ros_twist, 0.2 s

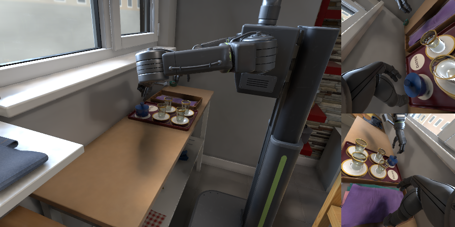R 443 -340 149, 0 1 -100, 68 74 0, 72, tips 13 -3 105, 20 82 106, 6 81 105, -8 34 55, -18 33 50. L 556 -29 123, 28 8 -96, -51 86 -7, 41, tips 12 -12 105, 20 -66 105, 6 -66 105, -9 -34 55, -18 -33 50. Base. Camera 107 874 514, 28 -86 -43, -94 -34 5

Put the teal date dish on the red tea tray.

right_twist: {linear: {x: 0.031, y: -0.042, z: -0.011}, angular: {x: -0.02, y: -0.02, z: -0.62}}
right_gripper: {position: 0.074}
right_thumb: {thumb_x: 0.000, thumb_y: -0.005, thumb_z: 0.000}
right_index: {index_x: 0.000, index_y: 0.000, index_z: 0.000}
right_middle: {middle_x: 0.000, middle_y: 0.006, middle_z: 0.000}
right_ring: {ring_x: 0.000, ring_y: 0.000, ring_z: 0.000}
right_little: {little_x: 0.000, little_y: 0.000, little_z: 0.000}
left_twist: {linear: {x: -0.056, y: 0.100, z: 0.032}, angular: {x: 0.00, y: 0.00, z: 0.00}}
left_gripper: {position: 0.042}
left_thumb: {thumb_x: 0.000, thumb_y: 0.000, thumb_z: 0.000}
left_index: {index_x: 0.000, index_y: 0.000, index_z: 0.000}
left_middle: {middle_x: 0.000, middle_y: 0.000, middle_z: 0.000}
left_ring: {ring_x: 0.000, ring_y: 0.000, ring_z: 0.000}
left_little: {little_x: 0.000, little_y: 0.000, little_z: 0.000}
cmd_vel: {linear: {x: 0.000, y: 0.000}, angular: {z: 0.00}}
